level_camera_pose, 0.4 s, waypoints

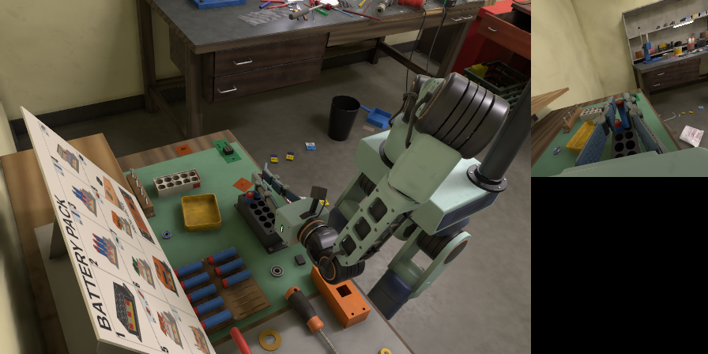R 66 669 731, -51 8 85, 86 0 52, 17. Base. Camera 795, 7 67 74, 99 -11 0
R517667433449508585586500552017 B500500500

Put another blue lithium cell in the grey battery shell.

R516670433448508585586500552009
